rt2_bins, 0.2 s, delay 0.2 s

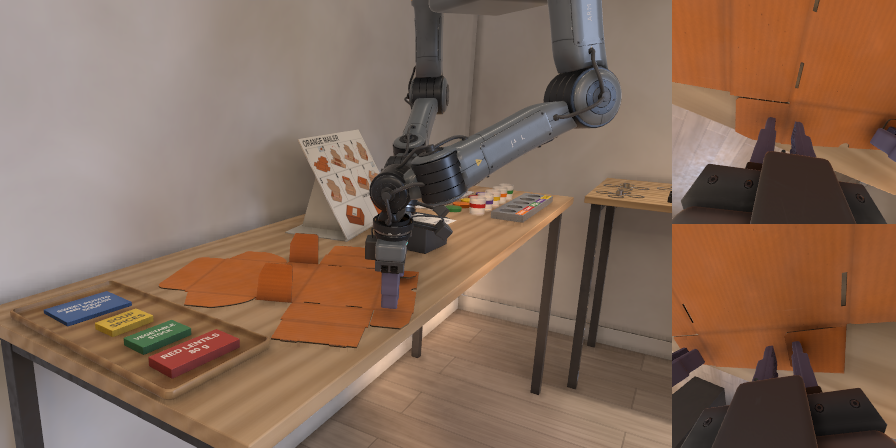R 202 54 27, 12 25 -96, -41 -87 -28, 24. L 275 210 33, -5 -13 -99, -42 -90 14, 24. Base. Camera 612 1085 402, -25 -94 -24, -97 25 2

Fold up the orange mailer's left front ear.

0 128 128 128 128 128 128 190 134 139 122 128 128 128 190 128 128 128
